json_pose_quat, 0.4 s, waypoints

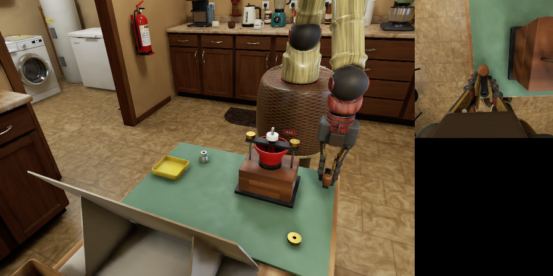R 580 148 894, -1 0 -100, -4 -100 0, 15. Camera 1267 78 1399, -79 -35 -51, -38 93 -5
{"arm": {"position": [0.580, 0.148, 0.894], "rotation": [0.001, 1.000, -0.021, -0.003], "gripper": 0.015}}

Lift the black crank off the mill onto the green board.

{"arm": {"position": [0.579, 0.148, 0.867], "rotation": [0.001, 1.000, -0.023, 0.000], "gripper": 0.031}}
